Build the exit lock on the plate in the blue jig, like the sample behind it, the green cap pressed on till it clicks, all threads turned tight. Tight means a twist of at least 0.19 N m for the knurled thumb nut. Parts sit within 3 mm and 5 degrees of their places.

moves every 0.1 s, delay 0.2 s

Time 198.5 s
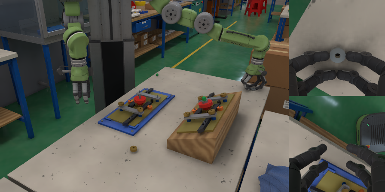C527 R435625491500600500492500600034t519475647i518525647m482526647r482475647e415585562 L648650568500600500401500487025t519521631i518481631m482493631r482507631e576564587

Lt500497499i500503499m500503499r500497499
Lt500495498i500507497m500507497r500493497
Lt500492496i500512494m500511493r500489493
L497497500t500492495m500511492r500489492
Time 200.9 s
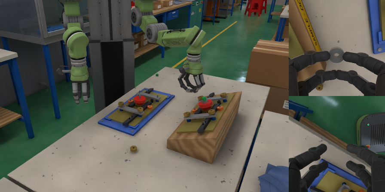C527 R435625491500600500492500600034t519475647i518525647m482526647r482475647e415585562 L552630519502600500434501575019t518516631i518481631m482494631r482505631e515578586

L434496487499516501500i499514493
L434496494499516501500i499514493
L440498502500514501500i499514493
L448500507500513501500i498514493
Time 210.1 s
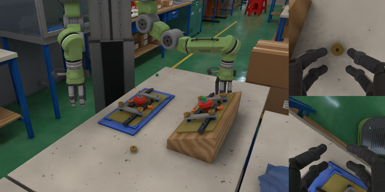C527 R432625480500600501484499599034t519475647i518525647m482526647r482475647e416582552 L597643534500600500504500600035t519526647i518475647m482475646r482526647e536585581

R480514445498488499500 Lt500495498i500508498m500508498r500492498
R483513453498490499500 L499500502t500491496i500514495m500514495r500486495
R487511465497493500500 Lt500487495i500520492m500520493r500480493
R491510477497495500500 L499499501m500515495r500485495
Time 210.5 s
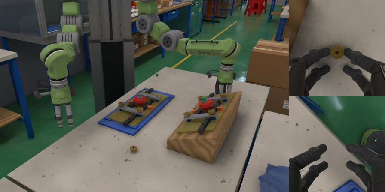C527 R424633455500600502467498594034t519475647i518525647m482526647r482475647e415576530 L597646534500600500505500600023t519519646i518480647m482480646r482520646e536586581

R496506489 Lt500488496
L499499501t500488496
Li500517494
hold
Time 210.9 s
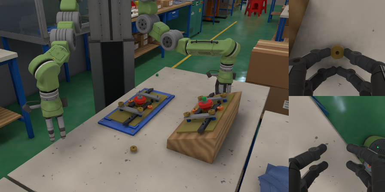C527 R420637444500600501459499591034t519475647i518525647m482526647r482475647e414570520 L597646534500600500505500600019t519518646i518483646m482494642r482506642e536586582

hold
L499497501
L498485500
L495471498500501500500
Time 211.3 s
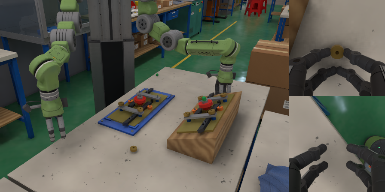C527 R420637444500600500459500591034t519475647i518525647m482526647r482475647e414571521 L597646534500600500505500600019t519517646i518483646m482494642r482506642e536586582

L483462490499505500500
L469458482500509500500
L458459475500511500500
L452463471500513501500
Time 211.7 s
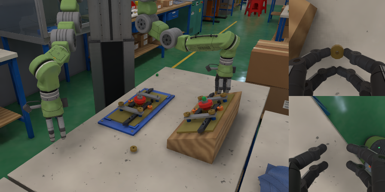C527 R420637444500600500459500591034t519475647i518525647m482526647r482475647e414571521 L594636532500600500508500600019t519517646i518483646m482494642r482506642e534582581

L447475468500515501500
L443487466501517501500
L442495464501517501500
Re500498499 L441500464500517501500e485502485
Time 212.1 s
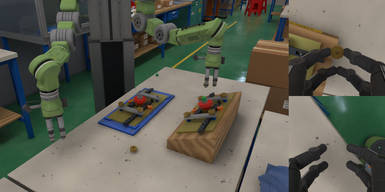C527 R420637444500600500459500591034t519475647i518525647m482526647r482475647e414571521 L574621520501600500527500596019t519517646i518483646m482494642r482506642e526576579

L441503464499517501500
L441504465499517501500
L441504465500517501500
L441505465500517501500
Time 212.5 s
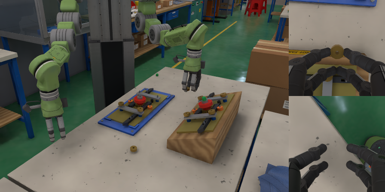C527 R420637443500600500459500591034t519475647i518525647m482526647r482475647e414571521 L549621504501600500550499587019t519517646i518483646m482494642r482506642e519576573

L441505464499516501500
L442504465499516501500
L447504468499515501500
L454504473499513501500
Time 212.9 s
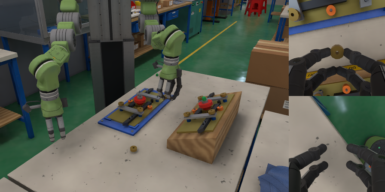C527 R420637443500600500459500591034t519475647i518525647m482526647r482475647e414571521 L524623489501600501570499572019t519517646i518483646m482494642r482506642e512575563

L466505480499510501500
L477505487499507501500
L488503494
hold
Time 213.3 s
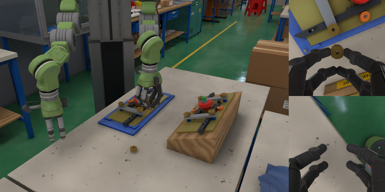C527 R420637443500600500459500591034t519475647i518525647m482526647r482475647e414571521 L504626476500600501582499557019t519517646i518483646m482494642r482506642e505572553

hold
L501499501499501500500
hold
hold
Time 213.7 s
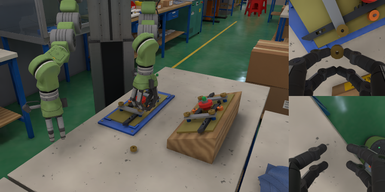C527 R420637443500600500459500591034t519475647i518525647m482526647r482475647e414571521 L501627475500600501584500555019t519517646i518483646m482494642r482506642e504572551

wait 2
L501499502
hold
L501499502
hold
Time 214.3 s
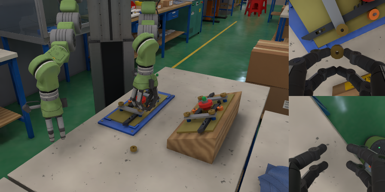C527 R420637443500600500459500591034t519475647i518525647m482526647r482475647e414571521 L501627474500600500584500554019t519517646i518483646m482494642r482506642e504572552

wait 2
B500498502
B499494510
B499487520
B498479531
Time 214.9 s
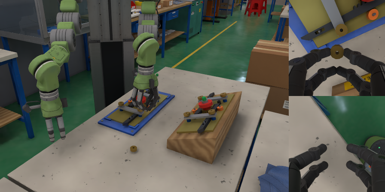C527 R420637443500600500459500591034t519475647i518525647m482526647r482475647e414571521 L502627475500600500584500554019t519517646i518483646m482494642r482506642e504572552

B498472541
B498466550
B498461558
B497457565
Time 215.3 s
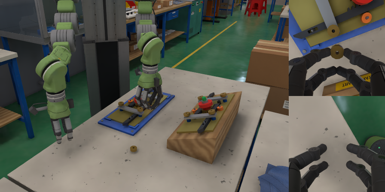C527 R428637440500600500451500587034t519475647i518525647m482526647r482475647e414571517 L506627479500600500579500561019t519517646i518483646m482494642r482506642e501572556

R500499501 B498453571
B498450575
B498448578
B498447579
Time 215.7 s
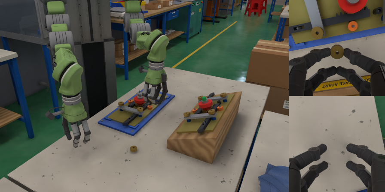C527 R443637436500600500435500576034t519475647i518525647m482526647r482475647e415571508 L513627488500600500566500575019t519517646i518483646m482494642r482506642e493572563

B498447579
B498449577
B498451574
B498454569
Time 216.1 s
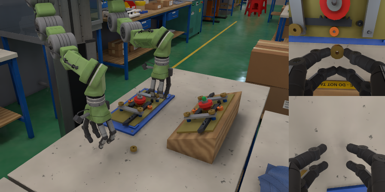C527 R463637434500600500419500559034t519475647i518525647m482526647r482475647e420571497 L518627501500600500546500589019t519517646i518483646m482494642r482506642e482572569

B498458563
B498463556
B498468547
B498474538
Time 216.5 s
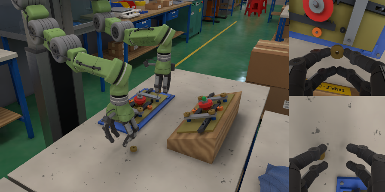C527 R482637436500600500408500540034t519475647i518525647m482526647r482475647e425571489 L521627514500600500526500596019t519517646i518483646m482494642r482506642e471572573

B498481528
B499489518
hold
hold
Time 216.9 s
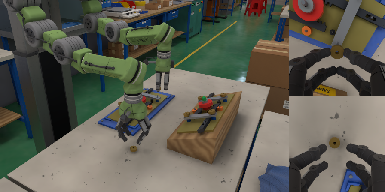C527 R491637439500600500404500529034t519475647i518525647m482526647r482475647e429571485 L521627521500600500515500599019t519517646i518483646m482494642r482506642e465573574

hold
hold
hold
R495504498 L497494498500505500500
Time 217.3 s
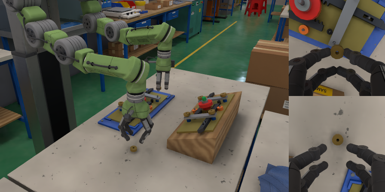C527 R493637440500600500404500528034t519475647i518525647m482526647r482475647e430571485 L522627523500600500513500599019t519517646i518483646m482494642r482506642e464573574

R493508496 L496492497500511500500
R495506498 L495501496500516500500
L495513495500518500500
L497516497500512500500
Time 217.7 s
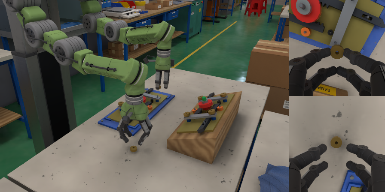C527 R491639439500600500404500528034t519475647i518525647m482526647r482475647e429572485 L521625521500600500521500598019t519517646i518483646m482494642r482506642e464572574

L499512500
L499506501
hold
L499499501
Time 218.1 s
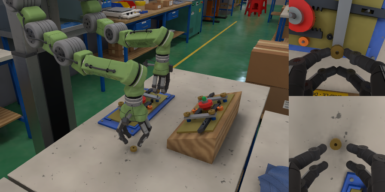C527 R491640439500600500404500528034t519475647i518525647m482526647r482475647e429572485 L520631520500600500538500593019t519517646i518483646m482494642r482506642e464575573

hold
hold
R499501501500499500500 L500500501
R499503501500498500500 L500502501
R499504502 L500503501500501499500
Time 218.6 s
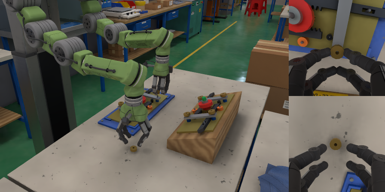C527 R491640439500600500404500528034t519475647i518525647m482526647r482475647e429572485 L520631520500600500538500593019t519517646i518483646m482494642r482506642e464575573

R500504502500499500500 L500503502
R500504502500498500500 L499502502
R499503501 L499502501
R499503501500499499500 L499504501
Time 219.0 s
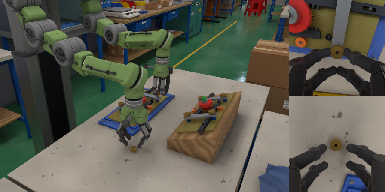C527 R492642439500600500403499525034t519475647i518525647m482526647r482475647e429572485 L520633520501600500539499592019t519517646i518483646m482494642r482506642e464576573

R499503501 L499504501t500491497i500514495m500504498r500496498
R499504501 L499503501t500497499i500505498m500501499r500499499
R499504501 Lt500501500i500499500m500499500r500501500
R499504501 L499500501t500501500m500499500r500501500
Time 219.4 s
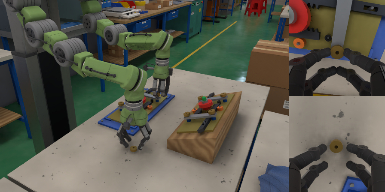C527 R492644439500600501403500524034t519475647i518525647m482526647r482475647e429573485 L520635520501600500539500592019t519518646i518483646m482494642r482506642e463577573

R499503501 Lt500502500i500498500m500498500r500502500
Lt500502500i500498500m500497500r500503500
Lt500505500i500495500m500492501r500508501
Rt500504500i500497500m500497500r500503500 Lm500488503r500512503
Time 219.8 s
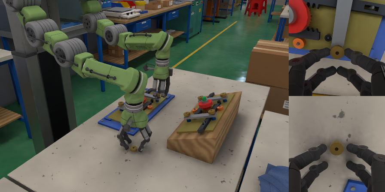C527 R492646439500600500403500524034t519475647i518525647m482526647r482475647e429573484 L520635520501600500539499592023t518520646i518481646m482492642r482508642e463577573

Rt500509500i500492500m500491500r500509500 Lm500488503r500512503
Rt500504500i500497500m500497500r500503500 Lm500491503r500509503
Rt500506498i500492498m500492498r500508498 Li500499500r500506502
Rt500510496i500486495m500487495r500514495 Lm500497501
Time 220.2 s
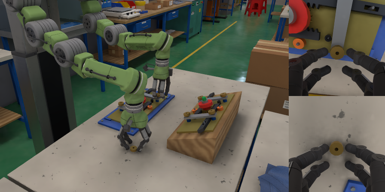C527 R492646439500600500403500524025t519480647i518521647m482521647r482479647e429573484 L520635520501600500539499592032t518524646i518476646m482480645r482520645e463577573

Rt500514495i500480493m500481493r500519493
Rt500511497i500485495m500488496r500512496 Lr500501500
Rt500511496i500484495
Rt500506498i500490498m500503502r500497502
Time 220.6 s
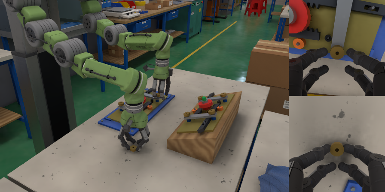C527 R492646439500600500403500524019t519483646i518518646m482507642r482493642e429573484 L520635520501600500539499592033t518524646i518476646m482477646r482524647e463577573

Rt499505498i500492498m500504502r500496502
hold
R499498503 L499497501
R499489510499498500500 L499485502
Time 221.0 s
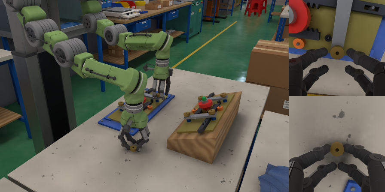C527 R492646439500600500403500524020t518483646i518519647m482509643r482491644e429573484 L520635520501600500539500592033t518524646i518476646m482476646r482524647e463577573

R499479519499496500500 L500474506500498500500
R499475535500492500500t501506498i500490497r500501500 L500472524500494500500
R499477550500489500500t501508497i500488496m500498499r500503499 L500479545500489501500t500498500i500503500m500502500r500497500
R499478560500487501500t500509497i500486495m500496498r500504498 L501491559500485501500
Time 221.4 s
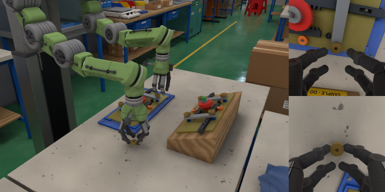C527 R492641444501600500402501520020t518482646i518519647m482510644r482490644e428575488 L520628522501600500536500593033t518524646i518476646m482476646r482524647e463575574

R499478563500487501500t500510496i500485494m500494497r500505497 L502502566500483501500t500494499i500509498m500508498r500491498
R500479563501486501500t500511495i500483493m500494497r500506497 L503508568500483501500t500501500i500501500m500499500r500499500
R500481563501486501500t500513495i500482492m500494497r500506497 L503509568501483500500t500496499i500507498m500506499r500493498e486514531
R500484564501486501500i499482493m500495498 L502509567501482500500t500500501i500498501m500498501r500503501
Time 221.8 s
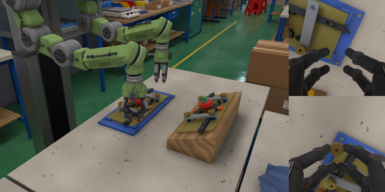C527 R491631469501600499400501501019t519483646i518518646m482507642r482493642e422579501 L521625547500600499515501599024t518521646i518481646m482480645r482519646e458576587

R500486565501485501500r500505498 L501509567501482500500i500498501m500499501
R499488565501485501500 L501508568501482500500t500501501
R499492565501486501500 L502508568501483501500
R499499565501486501500 L502508567501483501500
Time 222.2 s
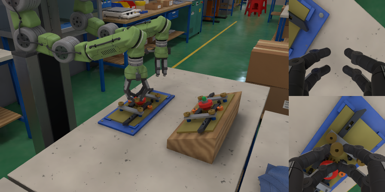C527 R492624497501600499402501479019t519483646i518518646m482507642r482494642e418579513 L522629576501600499489501599024t518520647i518480646m482480646r482520646e451581600

R500506564501486500500 L501509566501483500500
R500512557501487500500t500510496i499485494m500497499r500502499 L501510559501484500500
R499515548501489500500t500512496i499484494m500496499r500504499 L500512549501487500500
R499514534501492500500i499483493m500495498r500505498 L500515533502491500500
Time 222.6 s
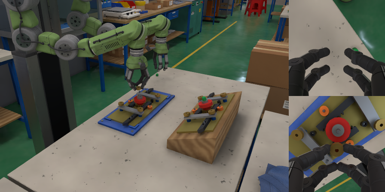C527 R492625525500600499409500459019t519483646i518518646m482507642r482494642e416579523 L523633604500600499464501593025t518521647i518479647m482479646r482521647e447583608

R499512521501495500500i499483493 L500517517
R498507509i499483493 L499511506501498499500
R498502502t500509497i499488496m500500501r500499500
Rt500505498i499493498m500505502r500495502
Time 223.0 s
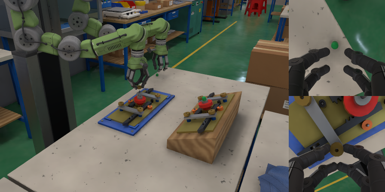C527 R492631538499600500413499450019t519483647i518518646m482507642r482494642e416582529 L524639617500600500454500589025t518521647i518479647m482479646r482521647e448586611

Ri499493498
Ri499492498m500503501r500497501
Ri499492497
hold
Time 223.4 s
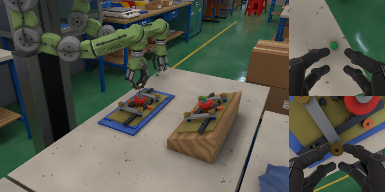C527 R492631538500600500413500450020t519482647i518518646m482510644r482490644e416583529 L524640617500600500453500588025t518521647i518479647m482479646r482521647e447586611

R499500499 L499499499
hold
hold
hold
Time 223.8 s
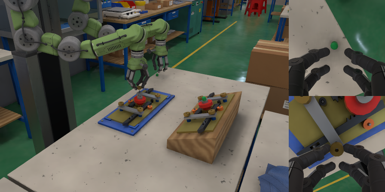C527 R492632538500600500413500450020t519482647i518518646m482511644r482490644e416583529 L524640617500600500453500588025t518521647i518479647m482479646r482521647e447586611

R499499499i499492498 L499500499
R501501498i499492498 L499502498
R501502499i499492498 L499504497
R500502499i499492497 L499504497
R500502500500499499500i499492497 L499504497
